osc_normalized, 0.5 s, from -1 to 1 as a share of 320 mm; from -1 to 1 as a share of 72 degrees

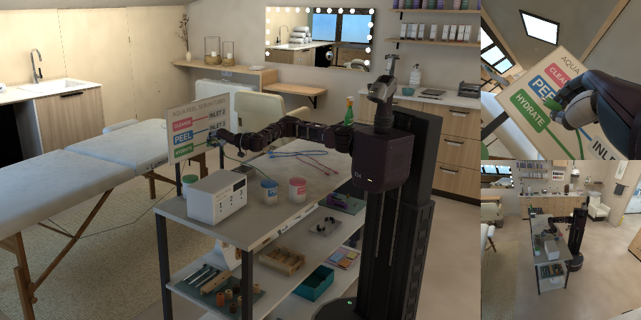R 520 -515 1117, 48 -69 -54, 46 -32 83, 8, tips 13 31 103, 20 52 105, 5 50 104, -9 36 47, -18 35 43. Base. Camera 1338 1076 1713, -49 -80 -35, -85 52 0

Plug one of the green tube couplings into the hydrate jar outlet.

[0.022, -0.012, 0.047, -0.128, -0.034, 0.048, 1.00, 0.000, 0.000, 0.000, 0.000, 0.000, 0.000, 0.000, 0.000, 0.000, 0.000, 0.000, 0.000, 0.000, 0.000, 0.000, 0.000, 0.000, 0.000]
